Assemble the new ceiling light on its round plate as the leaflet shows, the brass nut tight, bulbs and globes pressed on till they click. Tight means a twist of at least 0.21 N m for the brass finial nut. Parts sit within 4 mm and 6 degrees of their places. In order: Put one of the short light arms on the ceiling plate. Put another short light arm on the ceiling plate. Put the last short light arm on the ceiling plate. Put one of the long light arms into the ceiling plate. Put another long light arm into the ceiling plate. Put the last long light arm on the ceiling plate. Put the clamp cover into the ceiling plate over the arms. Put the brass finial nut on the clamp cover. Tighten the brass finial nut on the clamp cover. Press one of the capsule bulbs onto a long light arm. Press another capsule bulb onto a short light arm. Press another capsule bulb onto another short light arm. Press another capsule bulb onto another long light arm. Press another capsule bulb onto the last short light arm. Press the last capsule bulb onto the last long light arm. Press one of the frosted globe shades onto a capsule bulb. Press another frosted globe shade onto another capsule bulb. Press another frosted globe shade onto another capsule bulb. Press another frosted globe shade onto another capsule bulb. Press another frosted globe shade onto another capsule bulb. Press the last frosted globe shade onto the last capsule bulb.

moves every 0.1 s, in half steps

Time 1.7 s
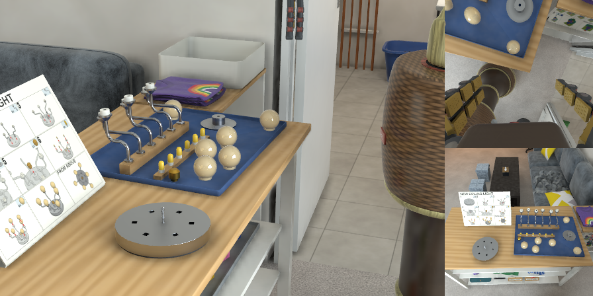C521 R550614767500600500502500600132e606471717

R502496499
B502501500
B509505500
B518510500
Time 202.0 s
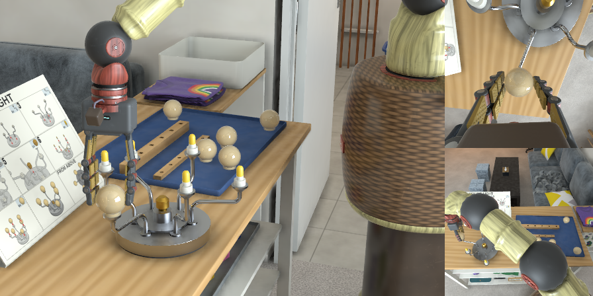C521 R451645564498600491599501487055e530522617

R506504508
R505496506
R505488504
R505486504
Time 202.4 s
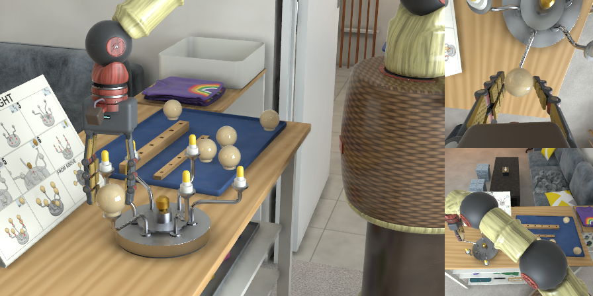C521 R451644565497600491599501487055e531521617

hold
R503488503
hold
hold
R503490503501500496519
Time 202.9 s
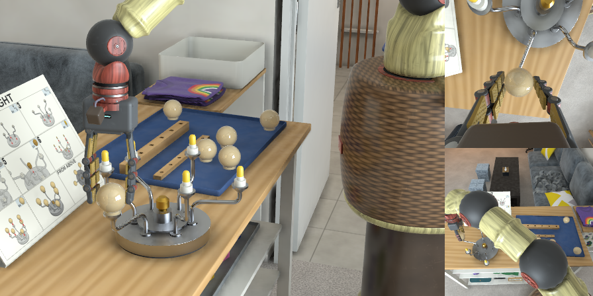C521 R451644565497600491599502487055e532520617

hold
R504492501
R504488501
R503466503
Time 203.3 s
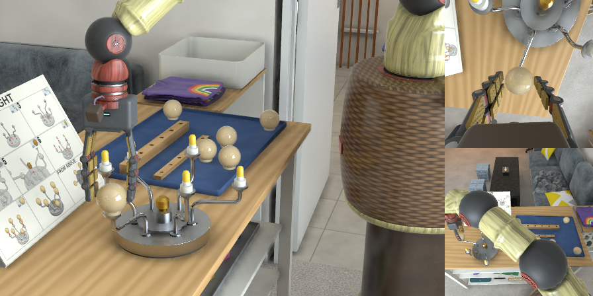C521 R451642565498600491599501487064e532520617

R505446506
R506422508501498498500
R511410520500496500500
R523420549500494500500
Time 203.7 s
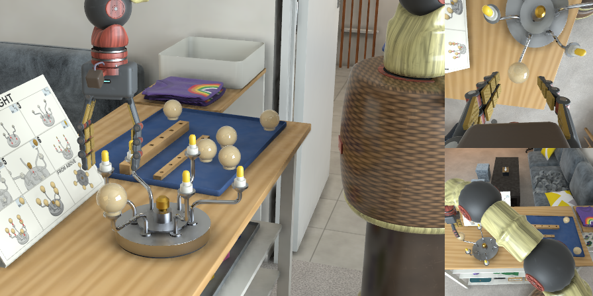C521 R452626568498600491599501489074e535510620

R539442579502492499500
R549470601502488499500
R552490610502486499500
R553506614502486499500
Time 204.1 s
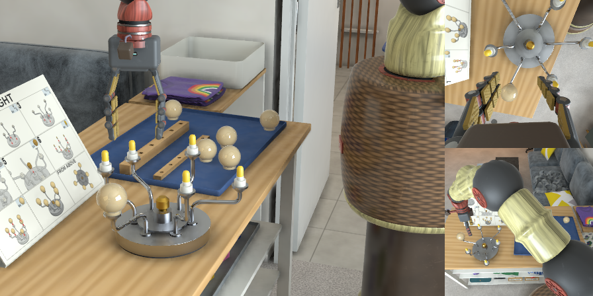C521 R462621590499600492600501498074e543496631

R551512612502486499500
R551516612505484497500
R553516613504482499500
R553514613504482499500
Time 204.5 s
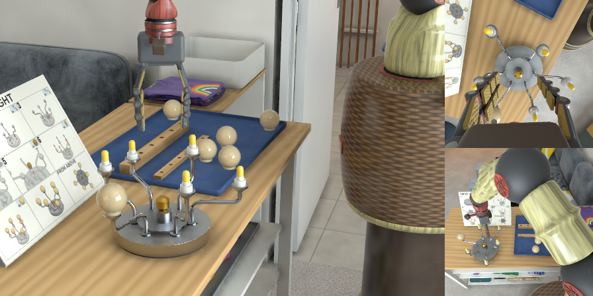C521 R473625614500600494599501510074e549488643

R553514613504484499500
R551514612504482499500
R551516612504482499500
R551516612504482499500
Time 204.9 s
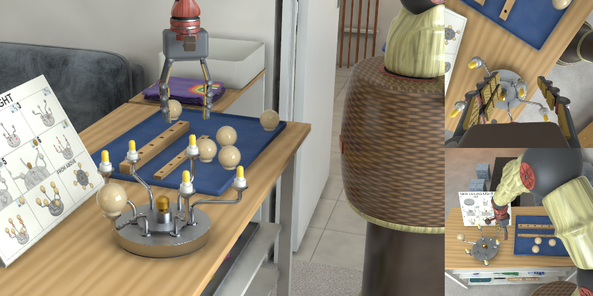C521 R484629638500600496597501523074e554483654

R551516612504482499500
R551516612504482501500
R552518610504484501500
R552524610504484499500
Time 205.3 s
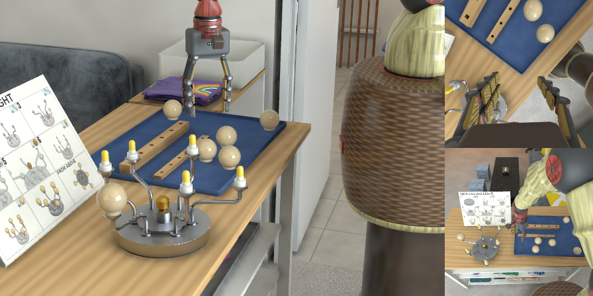C521 R495633662500600497593501535074e558481664

R550532609504486499500
R546544604504486501500
R544558595502488501500
R535576576502490501500
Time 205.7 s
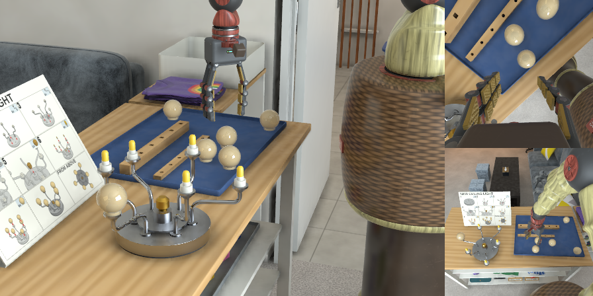C521 R504645684500600498590501544074e558484675

R525586556504490501500
R512576529
R503554509
R502528499
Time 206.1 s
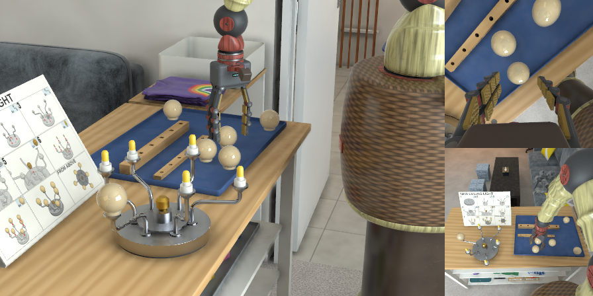C521 R506660689500600499588500548074e549494681

R502506499502500501500
hold
hold
R500524500
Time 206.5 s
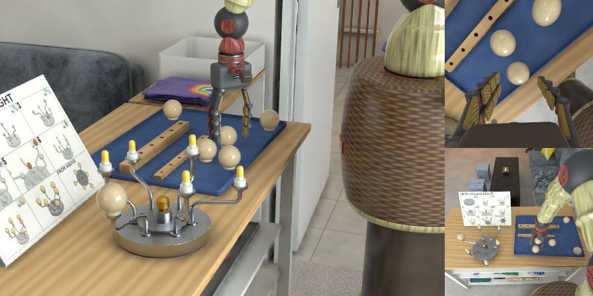C521 R506660689500600500588500548074e548495681

R500552500
R502560501
R502550501
R504528501
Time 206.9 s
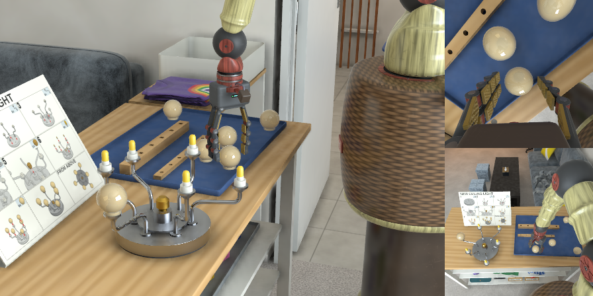C521 R506673689501600500588500548074e542504682

hold
hold
hold
hold
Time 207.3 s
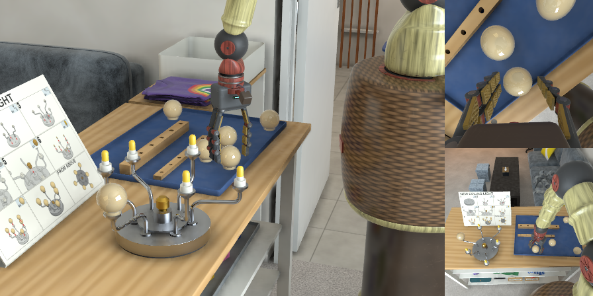C521 R507673689500600500588500548074e541505682

R500498500
R499498498
hold
hold
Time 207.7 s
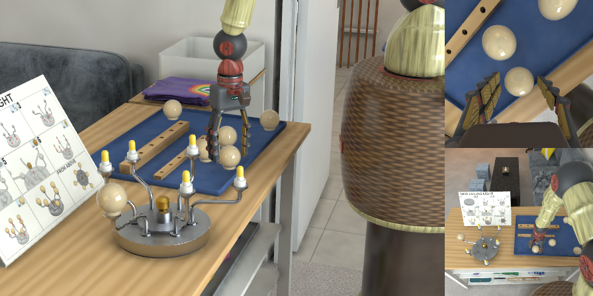C521 R506673689500600500588500548074e541505682

hold
R502498501500500500471
R500500500
hold
hold
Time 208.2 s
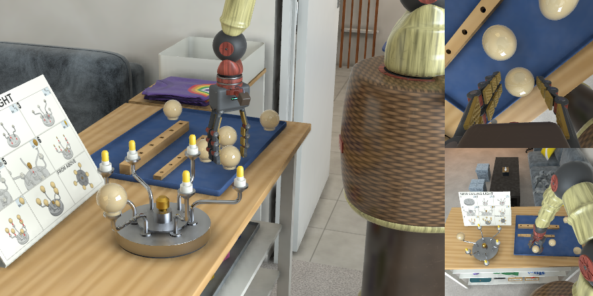C521 R506673689500600500588500548067e541505682

hold
hold
hold
R502494501
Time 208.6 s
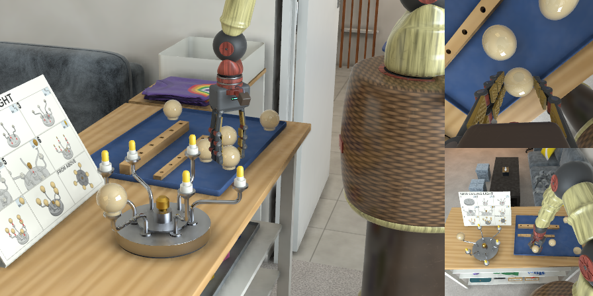C521 R506673689500600500588500548055e541505682

R502474501500498500500
R502446501
R501416496500494500500
R501396490500490500500
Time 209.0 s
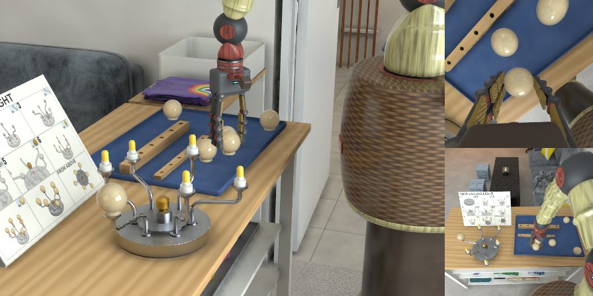C521 R506660688499600500586500551055e547497681

R494392471500486500500
R489398446499484498500
R484412424499482498500
R480424408498480499500
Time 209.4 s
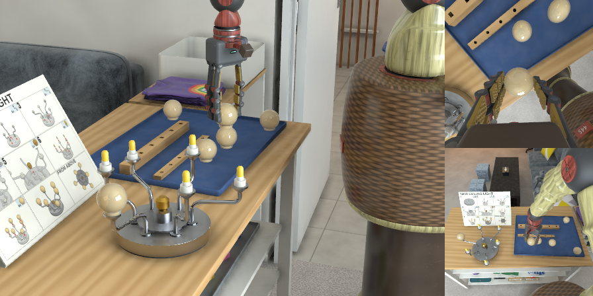C521 R503640675499600500579500561055e559483672

R479438399498478499500
R478446393498478499500
R477454390498478499500
R476460388498476499500
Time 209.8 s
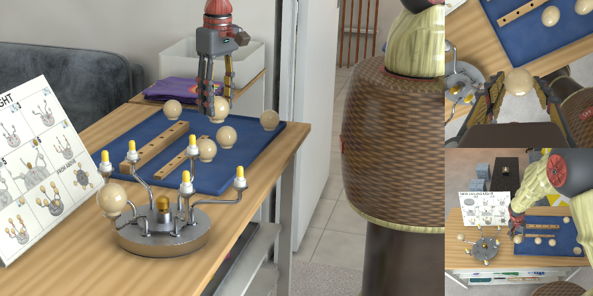C521 R498629652500600501568500573055e563478661

R476466386498476499500
R476468386498476499500
R478468387498474499500
R478468387498476499500
